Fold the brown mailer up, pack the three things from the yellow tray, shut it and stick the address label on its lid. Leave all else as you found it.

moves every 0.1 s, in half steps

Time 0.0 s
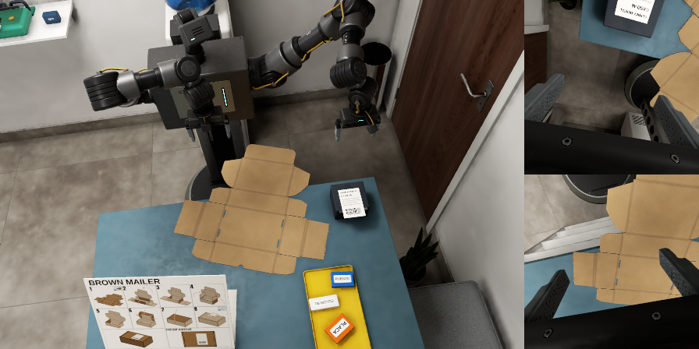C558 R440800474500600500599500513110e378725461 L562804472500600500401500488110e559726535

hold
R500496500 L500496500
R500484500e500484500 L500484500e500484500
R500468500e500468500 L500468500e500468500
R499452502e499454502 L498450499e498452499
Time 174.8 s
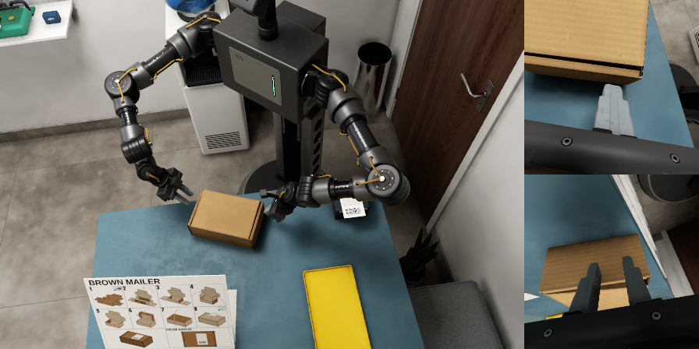C558 R413853444552585489519502598028e364772509 L484853429449584517533501594000e571764402

R475438474509512521535 L462450506490488460500
R489474488504506509500 L441476512489494458500
R496500501 L427498520487498457500
L421506522487500457500
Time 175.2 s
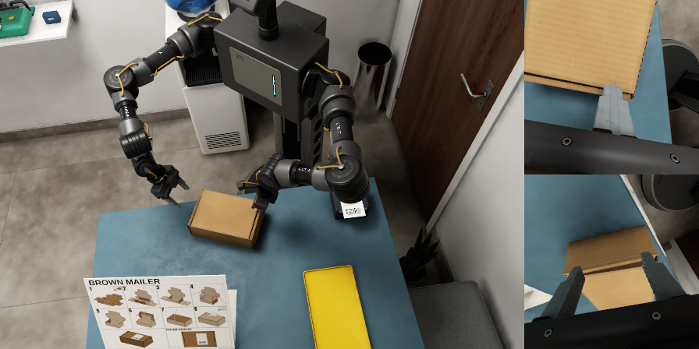C558 R409843439541591489526500597070e367765506 L474844431475596507527500596000e538749398

L420512523487500457500
L426514521488500461500
L454510515493500475500
L480504507497500490500
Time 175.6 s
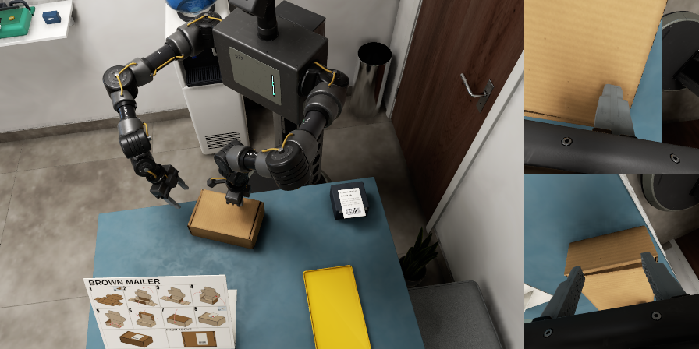C558 R409843439541591489526500597070e367765506 L460847435500600500527500596000e504745406

R502500499 L500500500
hold
hold
hold
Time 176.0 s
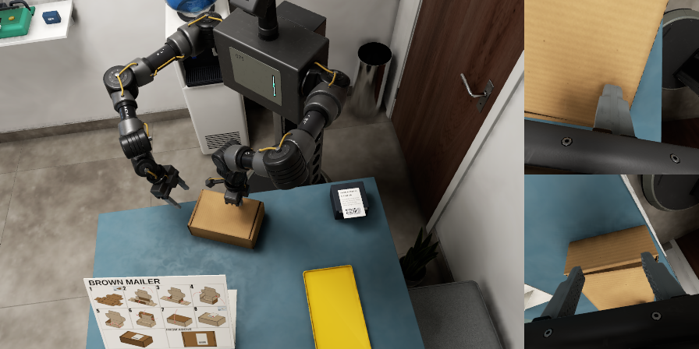C558 R409843439541591489526500597070e367765506 L460847435500600500527500596000e503745407

hold
R497500502 L498498501
hold
hold
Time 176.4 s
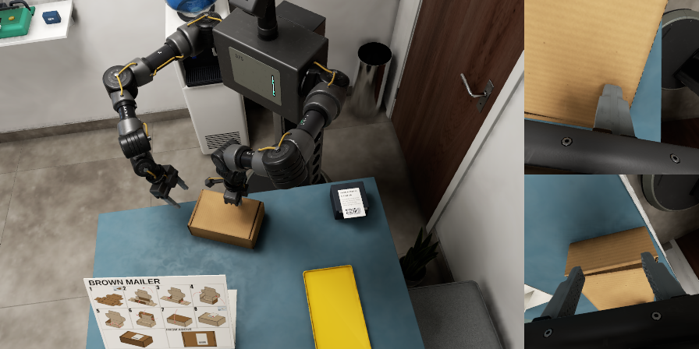C558 R409843439541591489526500597070e366765506 L460847435500600500527500596000e503744407

hold
L498500501
Le495494504
hold
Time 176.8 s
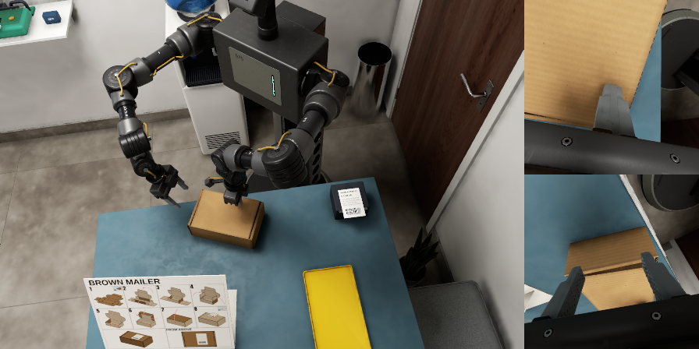C558 R409843439541591489526500597070e366765506 L460847435500600500527500596000e503744407

hold
L502500503
L502502506
L503504508
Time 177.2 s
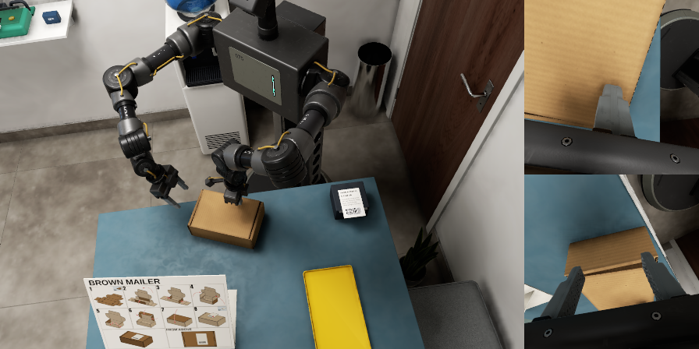C558 R409843439541591489526500597070e367765506 L460847435500600500527500596000e503744407

L503506510
L504506512
L504506512
L503506510500498500500
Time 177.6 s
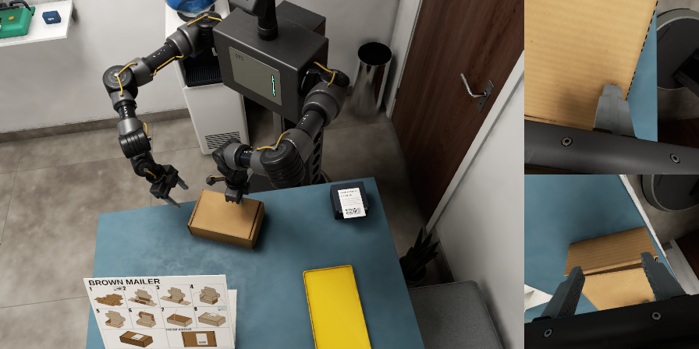C558 R409843440541591489526500597070e367765506 L460848438500600500527500596000e502745407

L502506509
L502508506
L502510503
L501512502
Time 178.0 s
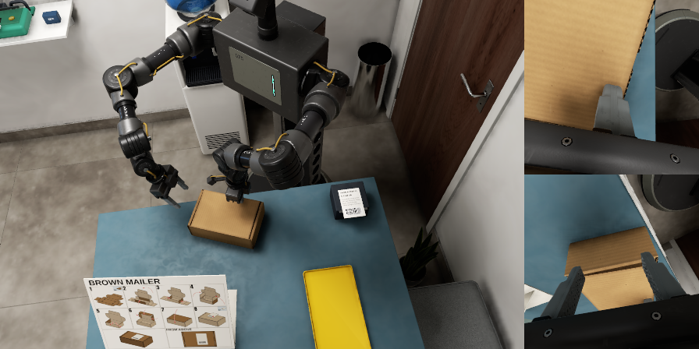C558 R409843440541591489526500597070e367765506 L461849439500600500526500597000e501746407

L500512500
L500512500
L500512500
L500510500
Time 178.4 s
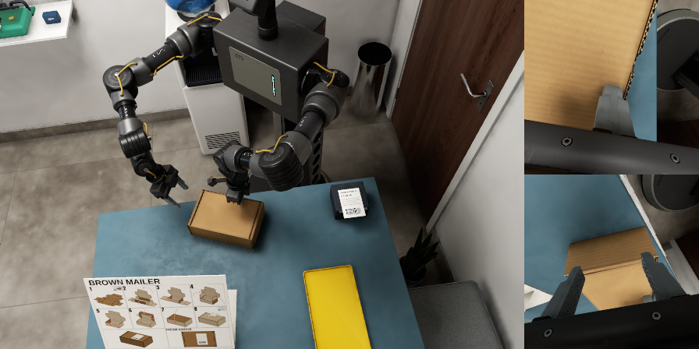C558 R409843440541591489526500597070e367765506 L461852439500600500526500597000e500748407

hold
hold
R489486536499506506500 L504478492500500500540
R477472573500514513500 L509454486500502500540
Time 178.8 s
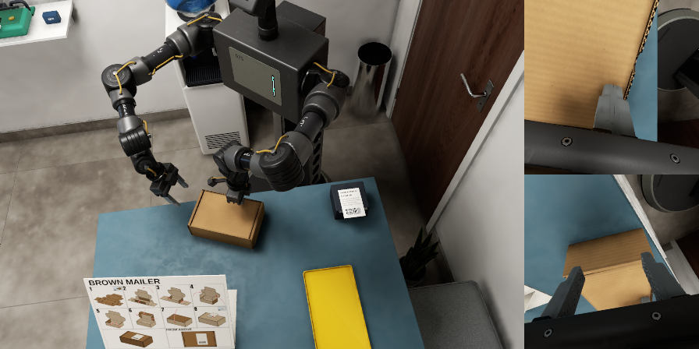C558 R409842441540591489527500596070e365764507 L461851438500600500526500597000e501748407

R468462597499520516500e437466586 L520434480498508504540
R469462601501520517500e448468580 L531432484498516507540
R472462599502520516500e454464578 L544434479496522511540
R473464596502520516500 L552438476495528514528
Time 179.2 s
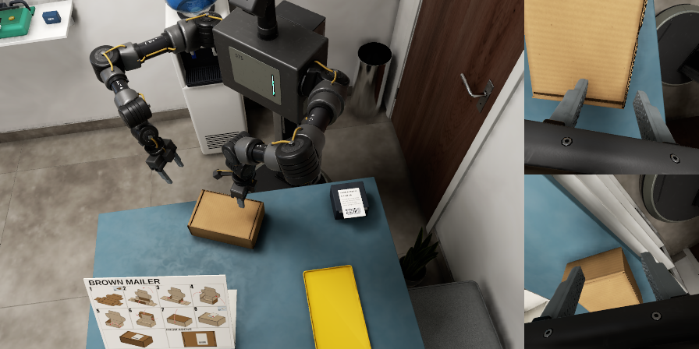C558 R402834462526595483541505591070e354758523 L467837434495600498536504593063e512738405

R471464595502520516500 L556438475495532516500e606452490
R471464597502518516500 L556438478495532516500
R469462599501518517500e480442570 L555436480495532514500
R469462601501520517500e486438571 L552440483495530514500
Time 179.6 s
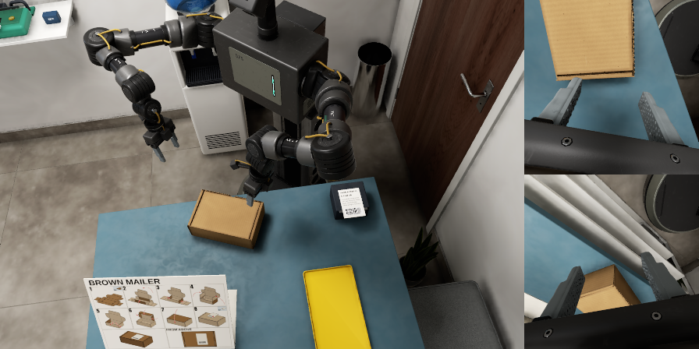C558 R396827481513597480551510585070e348751538 L478825430484599497555511583070e534730404

R469462599502520516500e493430570 L536460488496520508500
R473466593504518515500e497438565
R479478561503512510500e500456543
Re501480517
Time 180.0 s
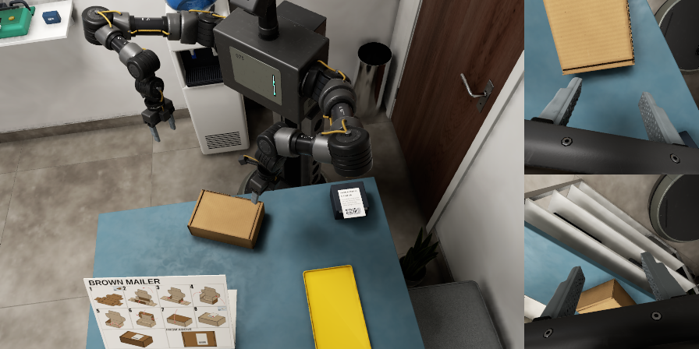C558 R391821496503598480559515579070e347739550 L482821429481598497560514579070e544728404

R495500504 L496502498500500500500
hold
hold
hold
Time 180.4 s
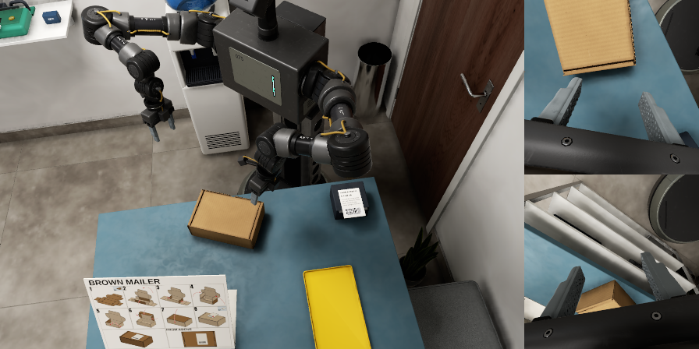C558 R391821496503598481559514579070e348738550 L481822428480598497560514579070e544728404

L501498502
R501500502 L501498502
hold
hold
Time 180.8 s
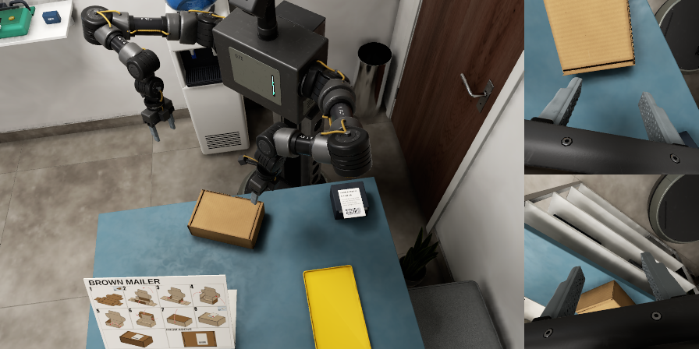C558 R391821496503598481559514579070e348738550 L481821428481598497560514579070e544728404

hold
hold
L500500500
B498500505
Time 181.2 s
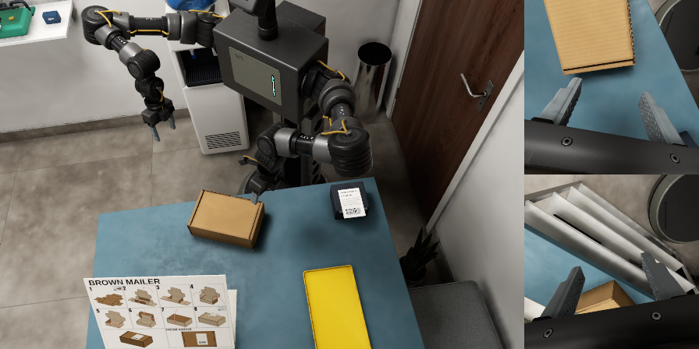C558 R392821496503598481559514580070e348738550 L482821428481598497560514579070e544728404

B492500518
R502498499 B484499537
R507496500 L508498501 B477499553
B474499561
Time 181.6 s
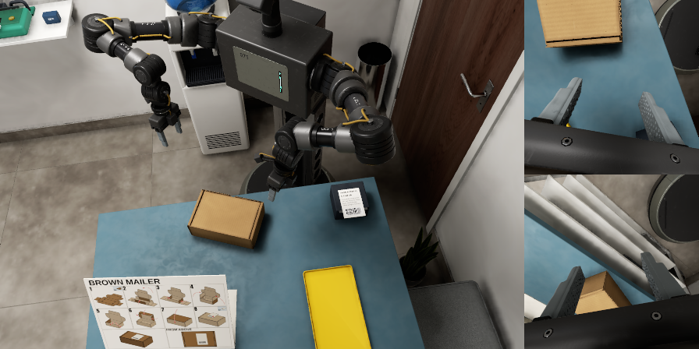C558 R399822491505598481552514585070e351738541 L495822431481598496552514584070e560728414

B474499560
B478499552
B485499536
B493500516
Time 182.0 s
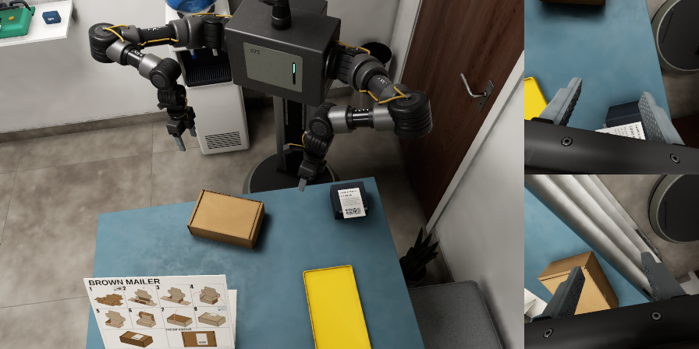C558 R415821484507598482538514591070e359738526 L519821441481598492539515591070e585728432

R493504499 L492502497
hold
hold
hold
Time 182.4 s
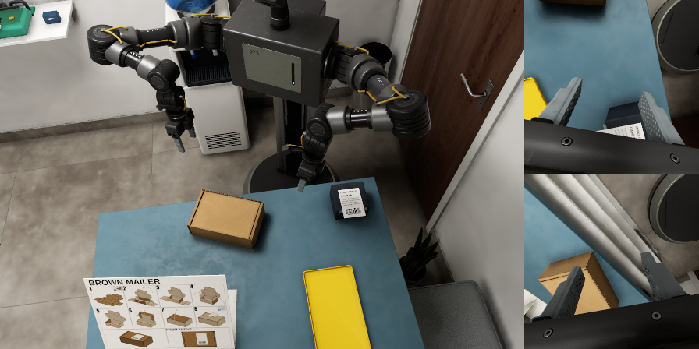C558 R414822484507598482538514591070e359738526 L518822440482598493539514591070e585728432

L503498503
hold
hold
hold
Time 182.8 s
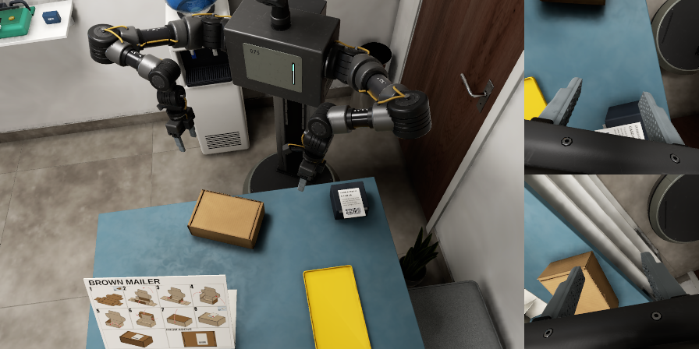C558 R414821485507598482538514591070e359738526 L518821441482598492539514591070e585728432

L541506484515486494500
L584514468529474487500
L612518456538466486500
L614518455539466485500e572530521
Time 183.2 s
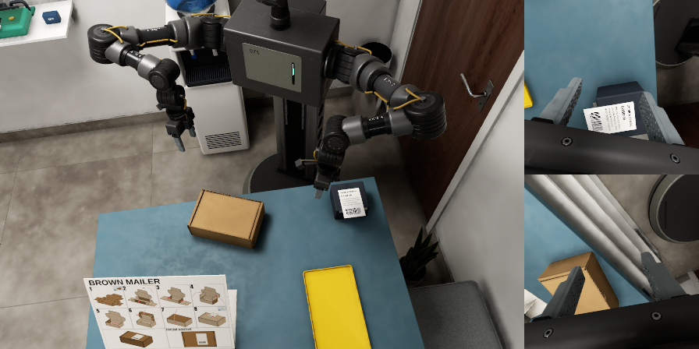C558 R414821485507598482538514591070e359738526 L533824435489599509523494597070e596733435

L610516457539466483500e554522518
L606514457539464483500e536518513
L602514458538464482500
L599520462536466482500
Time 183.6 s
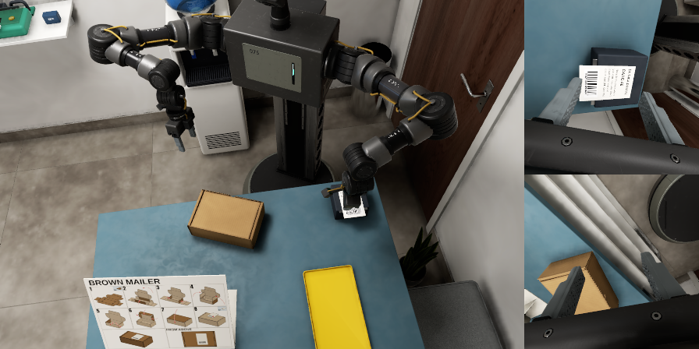C558 R414821485507598482538514591070e359738526 L554827426494594533498467594070e605737438

L572548480526478489500
L538574501513488494500
L511562510
hold
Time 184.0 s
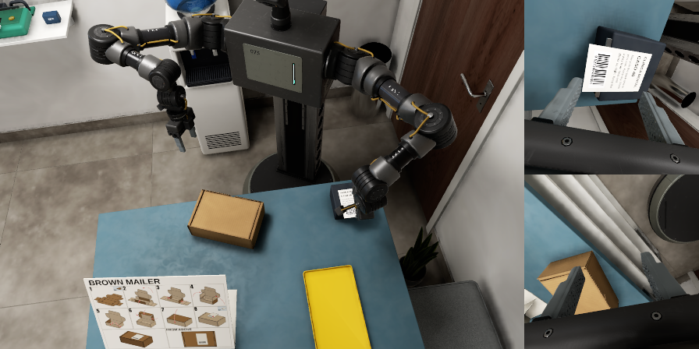C558 R414821484507598482538514591070e359738526 L561838426495591541489459591070e605745436

L496502502499502498500
hold
hold
hold
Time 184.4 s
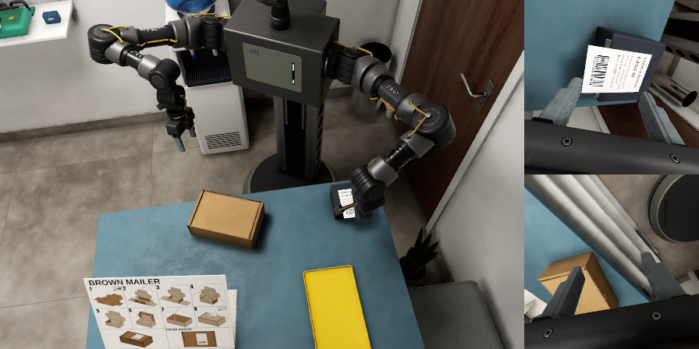C558 R414821485507598482538514591070e359738526 L561838426496591541490459591070e605745435

hold
L498536505
L497570512e500552489
L497586519
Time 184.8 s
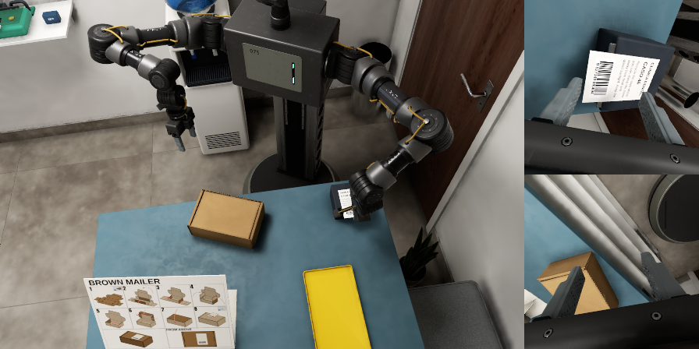C558 R414821485507598482538514591070e359738526 L561846428496591541490459591070e604749434

L497570519
L498542520e511534500
L497512523e518522505
L499486518
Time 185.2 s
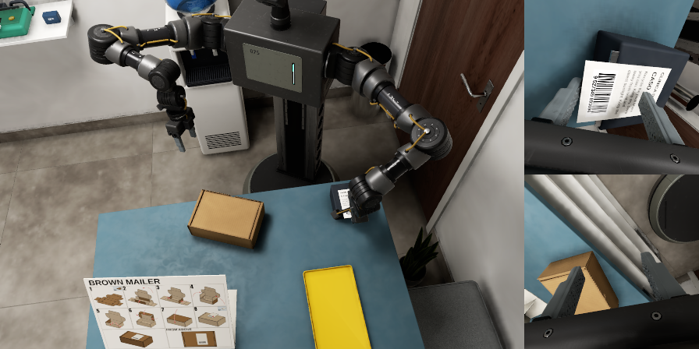C558 R414821484507598482538514591070e359738526 L560853431496591541490459591070e606757434

L500476511500500500476
L500478500500500500500
L502486488500500500460
L501494482500500500460
